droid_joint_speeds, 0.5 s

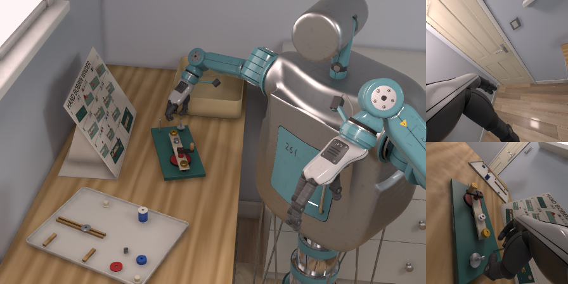R joints -50 29 75 69 100 -76 -97, 10 -675 75, 6 -13 -99, 98 20 3, 21, tips 16 22 107, 17 72 107, 6 44 74. L joints 107 56 -51 116 84 -111 54, 425 267 504, 0 0 -100, -100 0 0, 96, tips 15 12 123, 21 -106 124, 4 -106 125. Torso joints 343. Base. Camera 1133 766 1188, -56 -62 -55, -76 65 5

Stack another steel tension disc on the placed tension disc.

[0.07, -0.04, -0.26, 0.76, -0.28, 0.27, 0.79, 0.78, 0.000, 0.000, 0.000, 0.000, 0.000, 0.000, 0.000, 0.000, 0.000, 0.00, 0.00, 0.00, 0.00, 0.00, 0.00, 0.00, 0.00, 0.000, 0.000, 0.000, 0.000, 0.000, 0.000, 0.000, 0.000, 0.000, 0.000, 0.000, 0.000, 0.000]
